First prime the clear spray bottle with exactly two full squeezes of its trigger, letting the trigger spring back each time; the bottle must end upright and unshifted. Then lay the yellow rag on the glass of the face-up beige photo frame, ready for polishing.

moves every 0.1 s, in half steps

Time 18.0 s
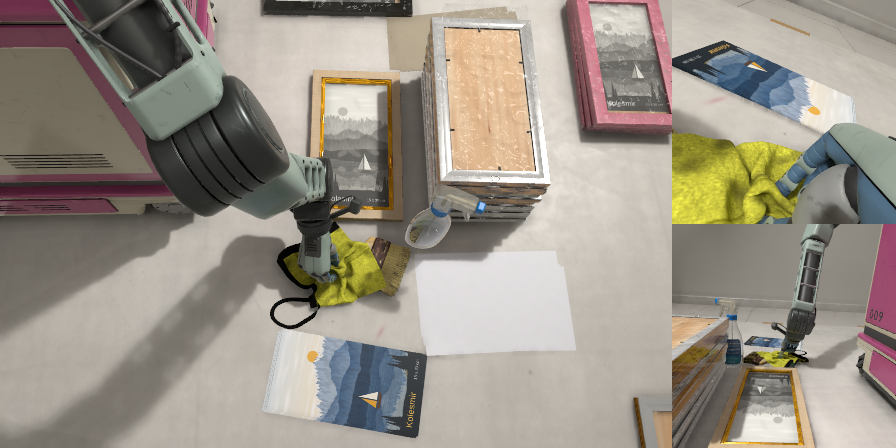C571 R504767315533594492477500403007t513524604i513550605m505537562r492534555l482533550e472628312

Rt500504500i500495500
Rt500505500i500495500
Rt500505500i500495500
Rt500505500i501495499
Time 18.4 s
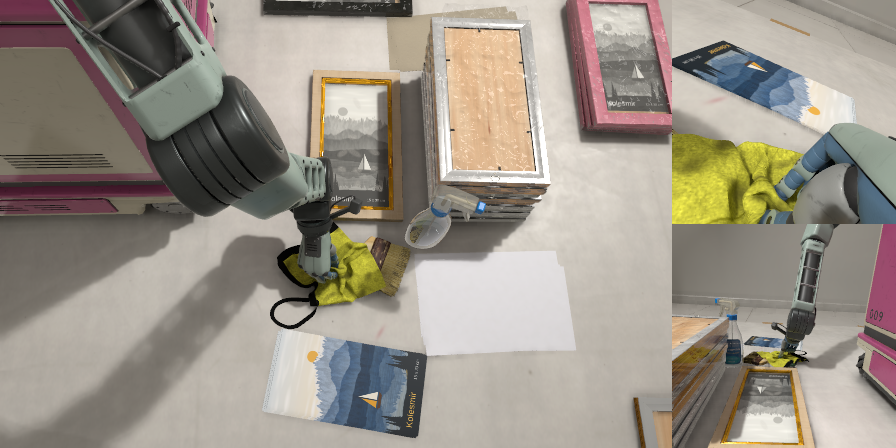C571 R504767315533594492477500403000t513528605i514545606m505537562r492534555l482533550e472628312

Rt500505500i501494499
Rt500506500i501494498
Rt500507499
R500500500t500506499
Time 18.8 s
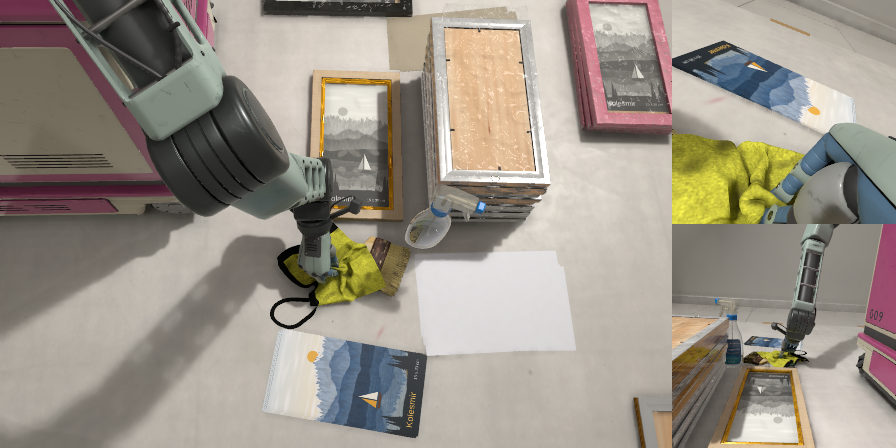C571 R504767315533594492477500403000t512529606i514542605m505537562r492534555l482533550e472628312

R500490500t501517495i502487495m500500499r500500499l500500499
R500476500t503525490i504479490m500500497r500500497l500500498
R500458500t503528488i504476487
R500438500t503528488m500500497l500500498
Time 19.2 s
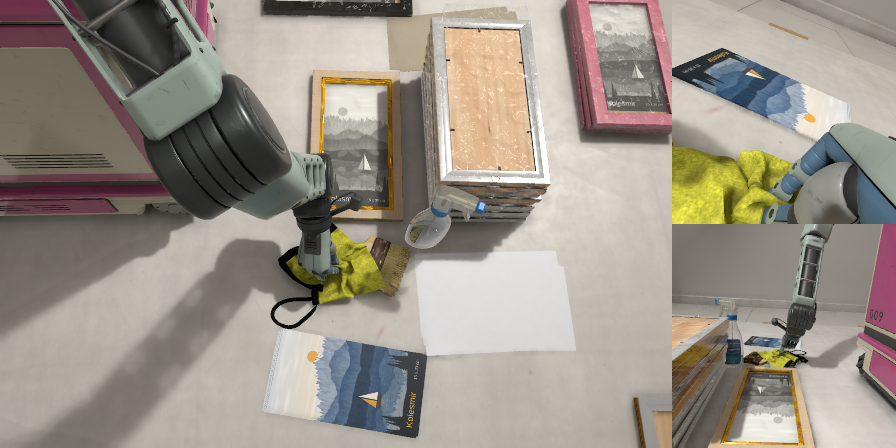C571 R504761315533594492477500403000t512530606i515541605m505537560r492534553l482533548e473623309

R500422500m500500497r500500498l501500498e506432461
R502408500r500500498e504422457
R502400502m500500497r500500498l500500498e506414461
R503396508r500500498l500500498e507410467
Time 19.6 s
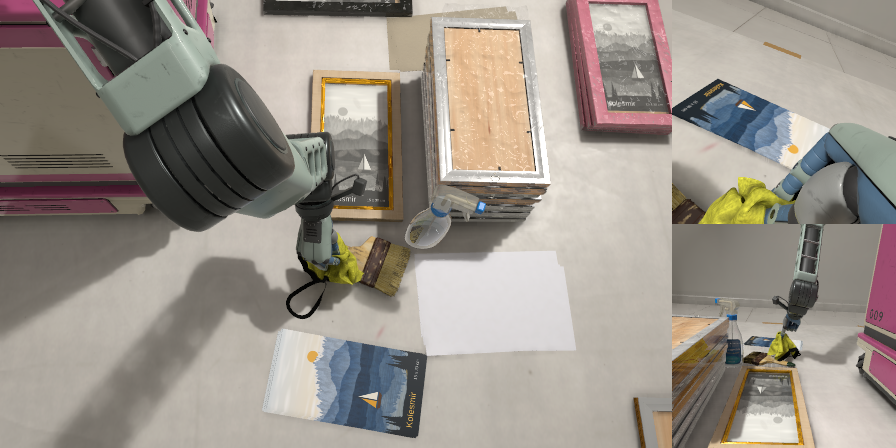C571 R504741315533594492477500403000t511530606i514542605m505537557r492534551l483533546e474607301

R502398514500496500500m500500498r500500498e508414472
R503398522500494500500m500500498r499500498l500500498e511414480
R506406527500494500500m500500498r499501498e512422488
R506418529500494502500l500501499e513432494
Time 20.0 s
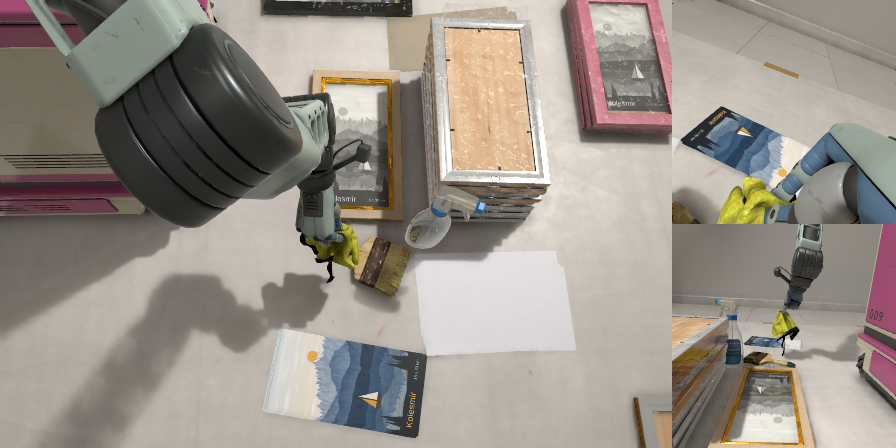C571 R505719320534594493480500402000t511530606i514542605m505537554r492533549l482533544e476589296

R506438523500494502500m500501498l500501499e510448497
R504470512m500501499r500501499
Rr500501499l500501499
hold
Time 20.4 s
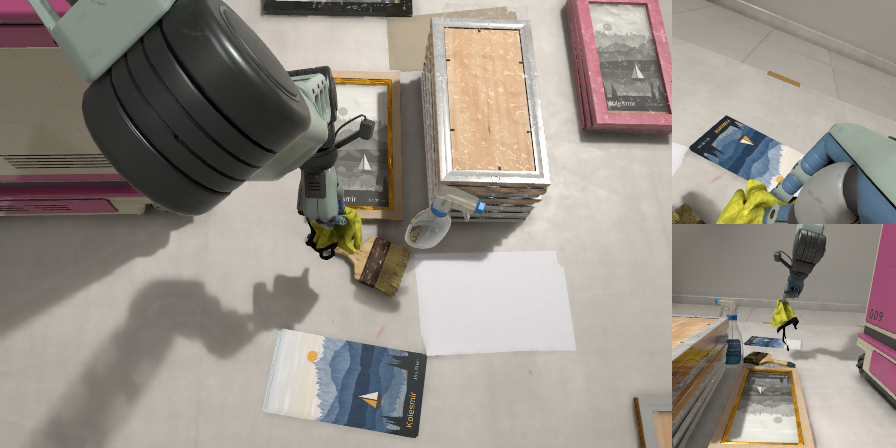C571 R505711323533594494483500401000t511531606i514542605m505538553r492535547l482534543e478582296

Rr500501500
Rr500501500
hold
hold
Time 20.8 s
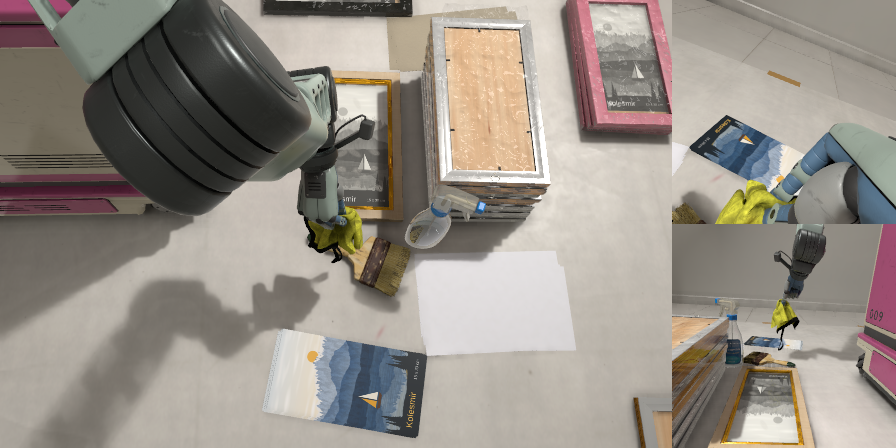C571 R505711323533594494483500401000t511531606i514542605m505538553r492536547l482535543e478582296

hold
hold
hold
hold
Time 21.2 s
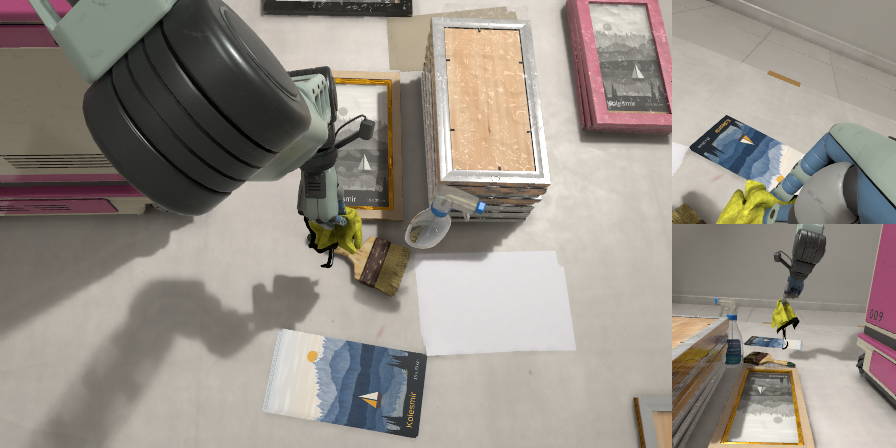C571 R505711323533594494483500401000t511531606i514542605m505538553r492536547l482535543e478582296

R508502537500494500500
R515504575500488500500
R521506596498484500500e547530545
R521506600498484500500e546534548
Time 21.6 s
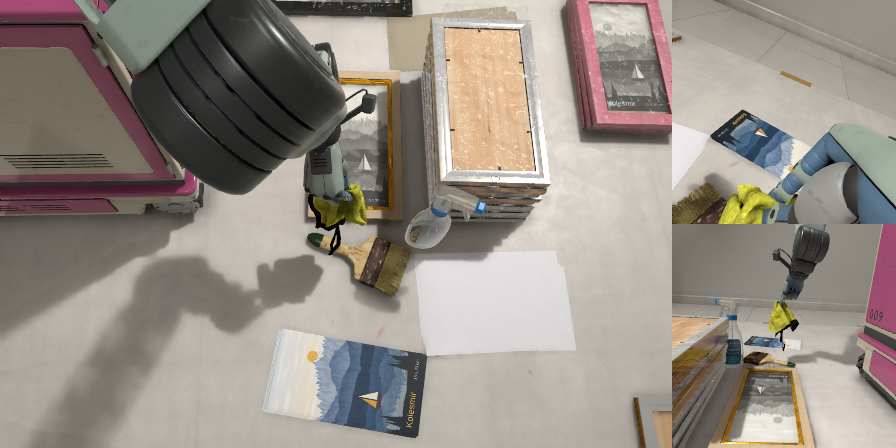C571 R508711336534594496490499400000t511531606i514542605m505538553r492536547l482535543e484585302

R522506606500484500500e551532555
R524506604500482500500e551528559
R522506606500482502500e550530563
R522508604500482502500e546530564
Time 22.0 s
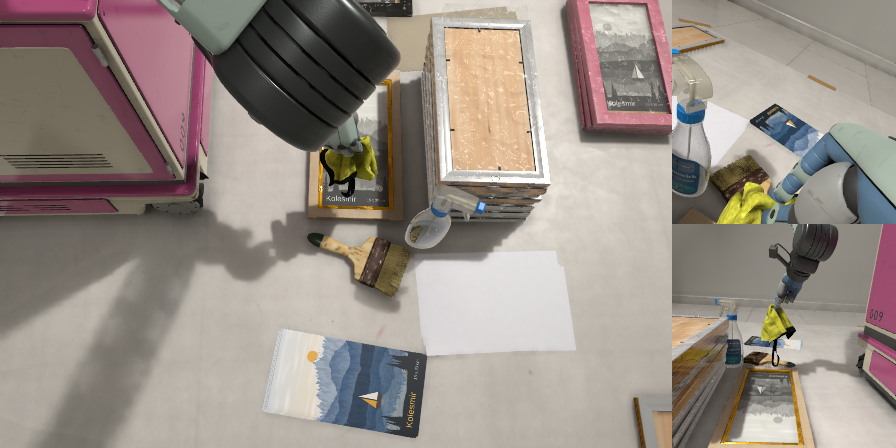C571 R513712359534594501503499400000t511531606i514542605m505538553r492536547l482535543e496592315

R522518602500484500500e543536568
R521530596500486500500e537542571
R516558580500488500500e524558567
R511582557500492500500e511570559
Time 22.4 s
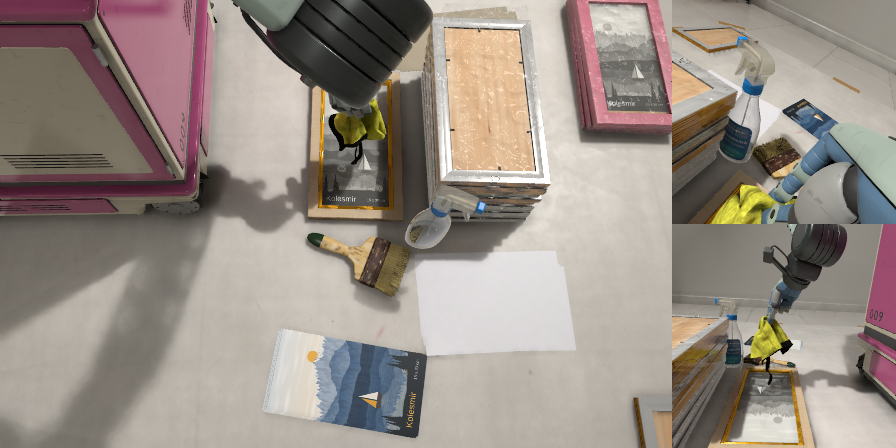C571 R517719379533594504514499401000t511531606i514542605m505538553r492536547l482535543e503602330

R504600540e512564569
R502604526e528544591
R501606520e527540599
R503604518e522540602
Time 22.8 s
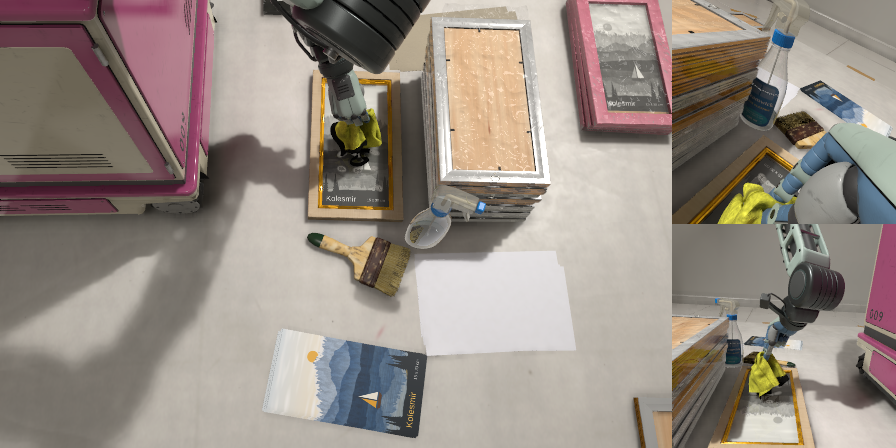C571 R518741386533594505516499401000t511531606i514542605m505538553r492536547l482535543e508615348

R500596516e516538603
R500584516e511534597
R502568512e504530578
R501554510e493528548
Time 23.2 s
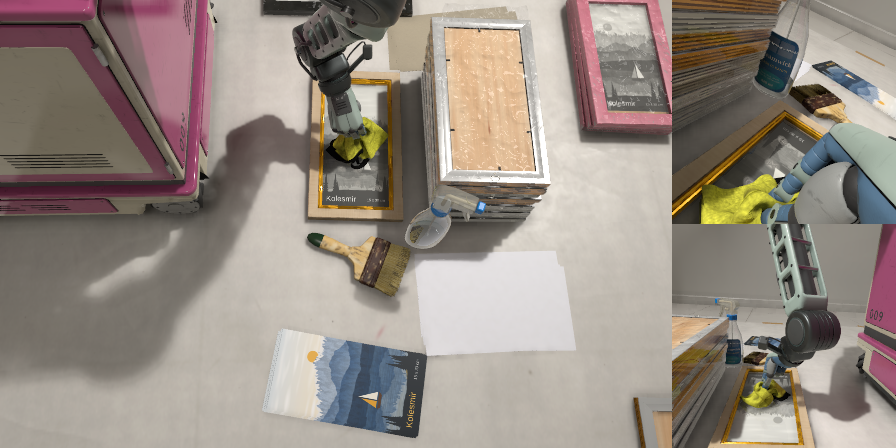C571 R518759389533594505516499401000t511531606i514542605m505538553r492536547l482535543e510623369

R501530506
R498512502
hold
hold
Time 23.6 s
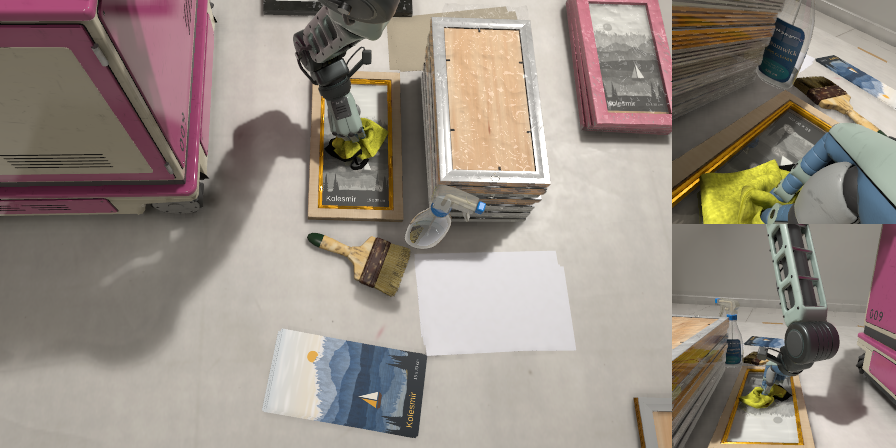C571 R518762390533594505516499401000t511531606i514542605m505538553r492536547l482535543e509626371

R500500500
Rt503517494i502487494m500499501r500500501l500500501
R502498502t502488502i499516503m500499505r500499503l501498502
R500492502t502464499i498542500m500499506r500498507l501499504
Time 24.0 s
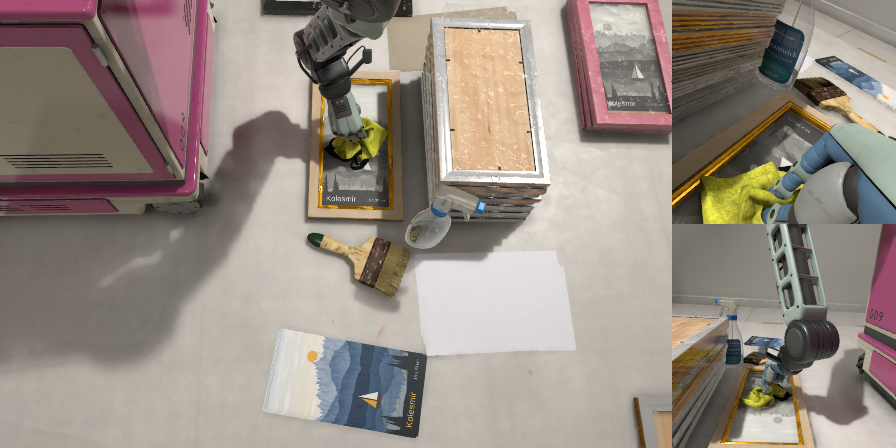C571 R518762390533594505516499401001t512528606i515547606m505537555r492535549l482534544e509625371

R498482500t502457497i497548497r500499504l501498506
R498470498t501467496i499535496m500500505
R498450498i500514496m500500504r500500502
R496430499t500496499i500503499
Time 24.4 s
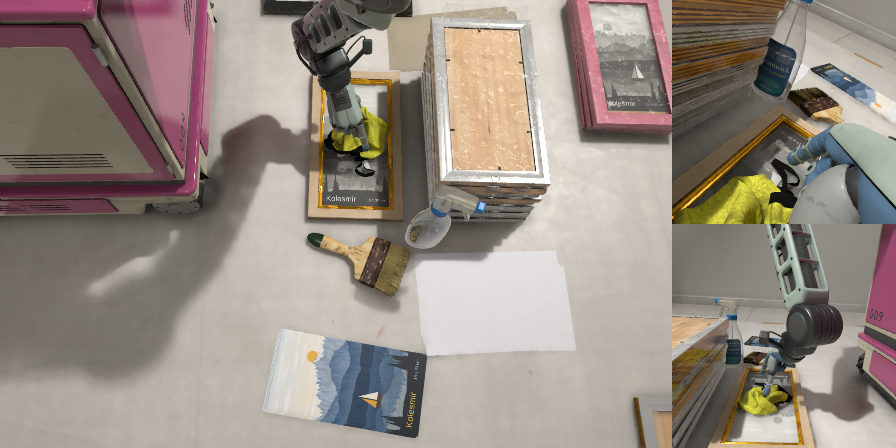C571 R517752390533594505516499401061t513490603i513589604m505537561r492534553l482532549e512619369

R492414499
R491404497r500500502e526422472
R491404497e522422470
R494410499e519424477
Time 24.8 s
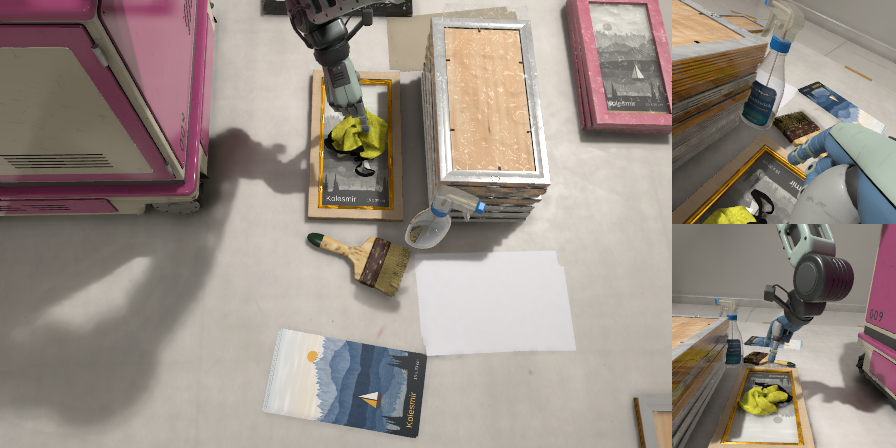C571 R515731389533594505516499401061t513490603i513589604m505537562r492534555l482532550e518602364

R494426499
R496440499
R498466500
hold
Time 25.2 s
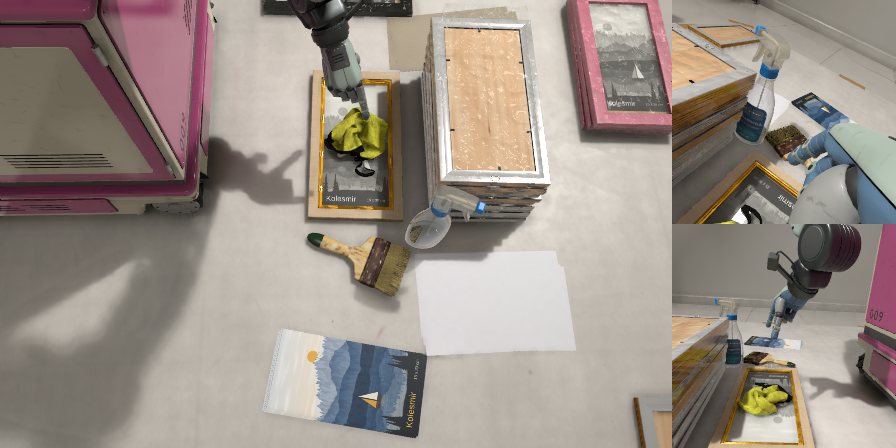C571 R515720389533594505516499401061t513490603i513589604m505537562r492534556l482532550e520591362

hold
hold
hold
hold
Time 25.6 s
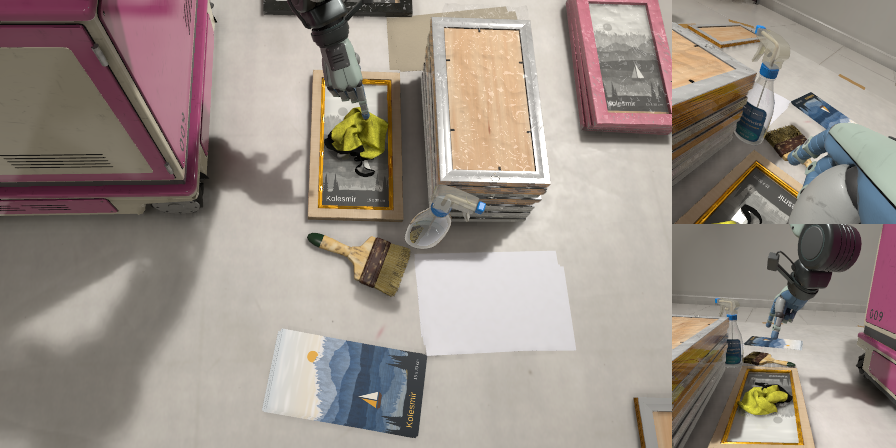C571 R515720389533594505516499401061t513490603i513589604m505537562r492534556l482532550e520591362

hold
hold
hold
hold
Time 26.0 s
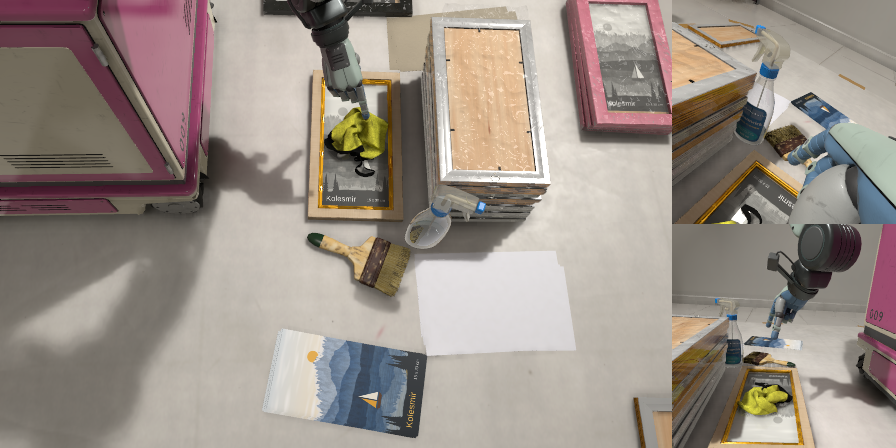C571 R515720389533594505516499401061t513490603i513589604m505537562r492534556l482532550e520591362

done
